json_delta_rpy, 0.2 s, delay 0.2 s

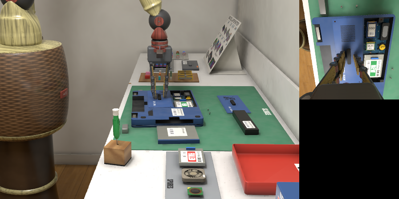R 565 89 57, 0 0 -100, 96 27 0, 28. Base. Camera 939 -1521 511, -24 93 -28, 97 25 -1

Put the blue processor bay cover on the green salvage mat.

{"arm": {"position": {"x": -0.3, "y": 0.3, "z": -1.1}, "rotation": {"roll": -0.1, "pitch": 0.2, "yaw": -0.5}, "grip": 0.00}}
